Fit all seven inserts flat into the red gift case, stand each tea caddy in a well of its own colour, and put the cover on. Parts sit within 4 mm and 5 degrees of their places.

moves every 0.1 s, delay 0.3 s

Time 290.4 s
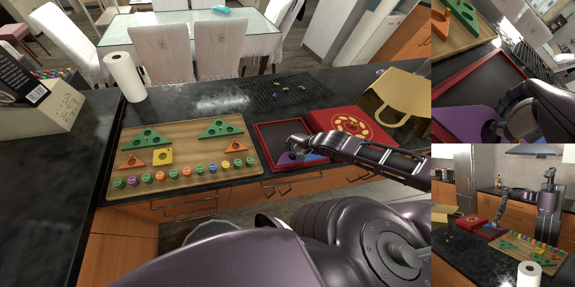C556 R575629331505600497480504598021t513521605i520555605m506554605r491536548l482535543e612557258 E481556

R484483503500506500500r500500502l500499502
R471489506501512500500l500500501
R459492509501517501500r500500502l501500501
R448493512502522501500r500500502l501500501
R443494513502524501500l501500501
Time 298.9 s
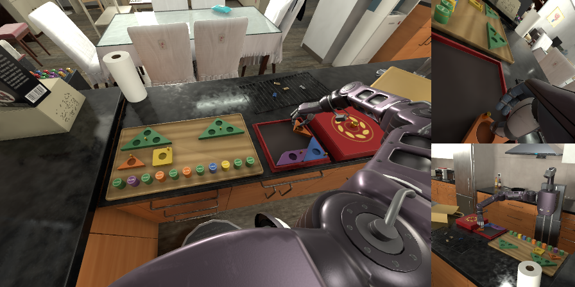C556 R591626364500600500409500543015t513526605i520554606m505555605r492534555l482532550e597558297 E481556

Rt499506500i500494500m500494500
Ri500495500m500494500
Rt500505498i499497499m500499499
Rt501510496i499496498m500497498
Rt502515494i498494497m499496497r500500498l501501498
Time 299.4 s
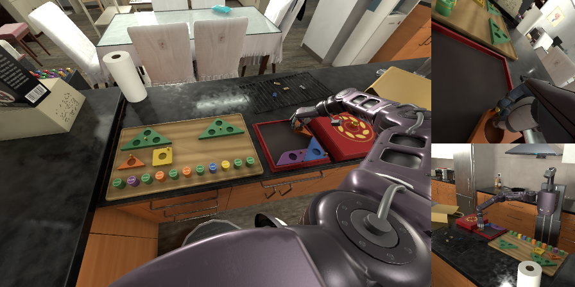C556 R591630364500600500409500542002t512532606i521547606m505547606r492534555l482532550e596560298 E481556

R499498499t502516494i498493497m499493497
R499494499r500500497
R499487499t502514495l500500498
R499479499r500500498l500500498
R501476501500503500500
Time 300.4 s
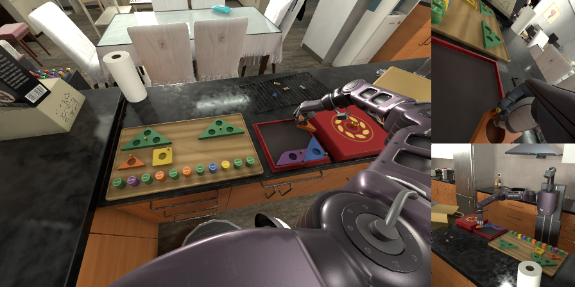C556 R592620365500600500414500550001t512534605i520546606m505547606r492534550l482533545e599556295 E481556

R500499500500501500500r500501499l500501499
hold
hold
R499503498501504499500r499501499l500501499
R499507497502507499500
R499511497
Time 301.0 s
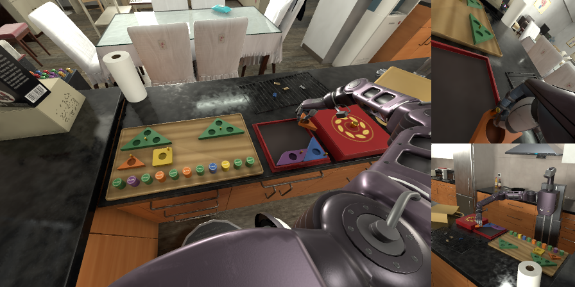C556 R593620366500600500418500557001t512534605i520546606m505547606r492534548l482534543e599556294 E481556

R499512498
R499513499r500501499
R499514500
R499512500
R500509500
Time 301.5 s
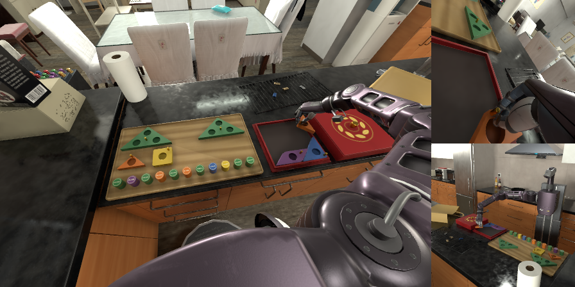C556 R593625366501600501421500562001t512534605i520546606m505547606r491535547l482535543e600557293 E481556

R501505499
R500503499
hold
hold
hold
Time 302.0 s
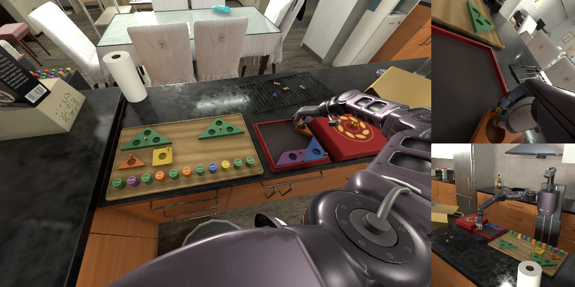C556 R594630366501600502421499562001t512534605i520546606m505547606r491536547l482535542e599559294 E481556

R499500499t501507498i499496499m500497498
Rt501500500i500499500m500499500
Rt500498500i500502500m500502500
R499499500t500496500i500504500m500504500
R500495500t500489499i501512500m500511500r500500501l500500501
R499490500t500480499i500518500m500518500r500497503l500498504
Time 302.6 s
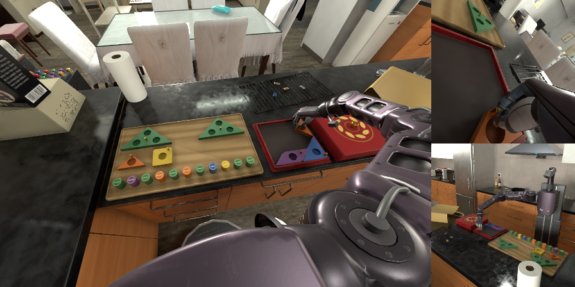C556 R594630366501600502421499562002t512532605i520547606m505548606r491536547l482535542e599559295 E481556

R499482499t500484499i500514499m500513499r500498505l500499503
R497476499m500507499r500499503l501499505
R491476502500502500500r500500502
R480483506500503500500t501500500r500501503l501499503
R464490511500504500500l500499502e499494504
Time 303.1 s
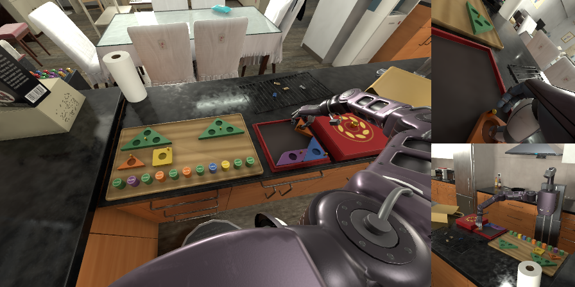C556 R594626366501600502421500562038t512514604i520564605m505565605r491534551l481534546e600557293 E481556

R449495516500506500500r500500503l500500501e495493510
R435496520500508500500l500500501e489495517
R426496522500509500500
R423496520500509501500
R422496517500509501500
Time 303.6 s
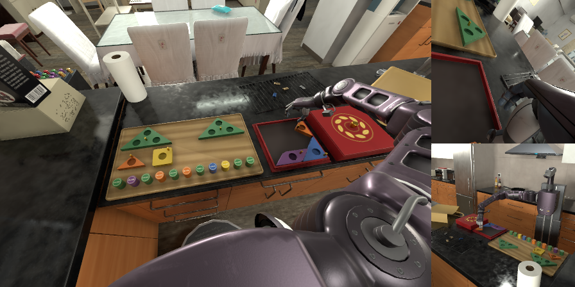C556 R579620371501600501426500567039t513513604i520566605m505566605r492534555l482533550e598554295 E481556

R424497513500510501500e473490531
R424497509500510500500e467488532
R425497504500510500500e465488531
R427498499500510500500e464491528
R429498494500510501500e464494525
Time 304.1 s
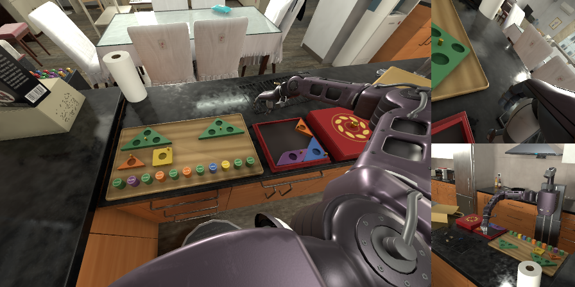C556 R544619379501600501436500577039t513513604i520566605m505566605r492534555l482533550e587550309 E481556

R430499489500510501500e461497524
R432500483500510501500
R431500478501510501500
R434500472501510500500
R434500467500510500500e453504516
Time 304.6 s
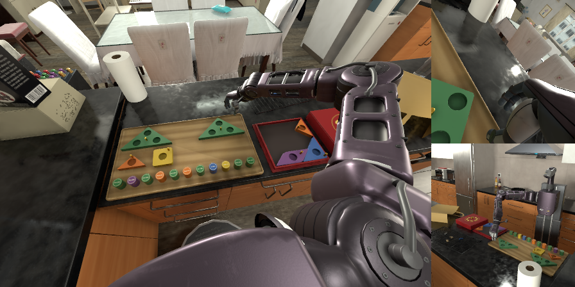C556 R510618378501600500449500586039t513513604i520566605m505566605r492534555l482533550e569548321 E481556

R435501461500510500500e449504514
R435502457500510501500e447504511
R437503452500510501500e443507508
R439502451500509500500e438506503
R442502449500509500500
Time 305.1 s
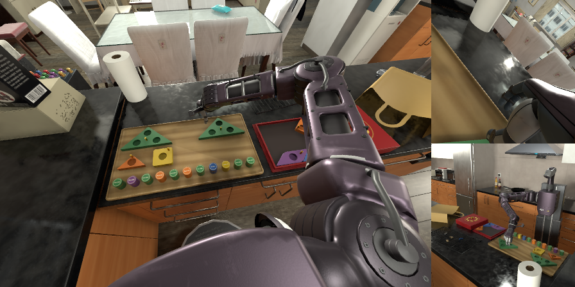C556 R476619361501600500465500594039t513513604i520566605m505566605r492534555l482533550e547550328 E481556

R446503451499508500500
R456504458499507500500
R466504467500505500500
R477503477500504500500
R485503485
